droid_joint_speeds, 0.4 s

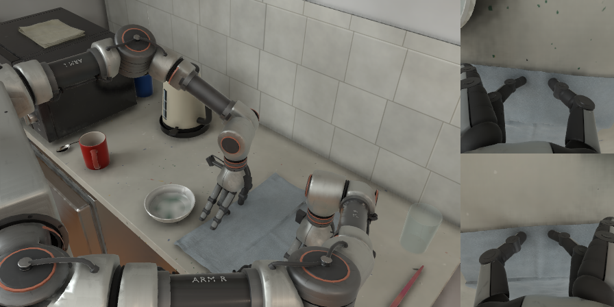R joints 83 30 -101 67 -90 75 24, 636 -204 18, 0 0 -100, -97 -23 1, 36, tips 0 -28 145, 23 100 131, 0 26 146, -23 103 129. L joints 95 12 -124 73 -73 60 69, 579 53 18, 0 0 -100, 97 24 0, 36, tips 0 28 145, 23 -99 132, 0 -26 147, -23 -103 129. Torso joints 753. Base. Camera 108 -647 857, 43 66 -61, 84 -54 1

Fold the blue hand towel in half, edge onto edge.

[-0.01, -0.01, 0.00, -0.03, 0.00, -0.01, -0.02, 0.73, 0.000, 0.005, 0.002, 0.000, 0.000, 0.002, 0.000, -0.006, 0.001, 0.000, 0.000, 0.000, -0.02, -0.01, 0.00, -0.03, 0.00, 0.00, -0.02, 0.73, 0.000, -0.007, 0.000, 0.000, 0.000, 0.000, 0.000, 0.006, -0.001, 0.000, 0.000, 0.000, -0.001, 0.000, 0.000, 0.000]
